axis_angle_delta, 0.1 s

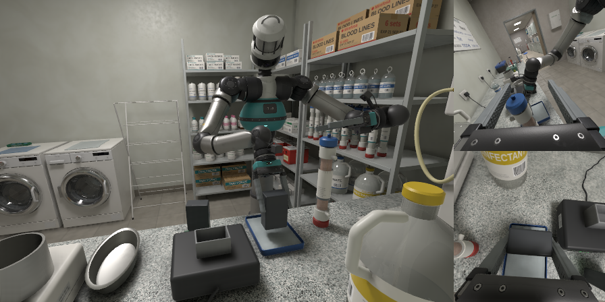R 495 -151 114, 57 0 -82, 0 -100 0, 70. L 414 49 325, -16 -98 -12, -94 19 -28, 80. Camera 1001 -392 435, -95 19 -26, 20 98 -3

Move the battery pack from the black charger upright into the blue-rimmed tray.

right position: -0.4 0.2 -1.4; rotation: -0.03 0.12 -0.99 0.5; gripper: 6.0
left position: 0.0 0.0 0.0
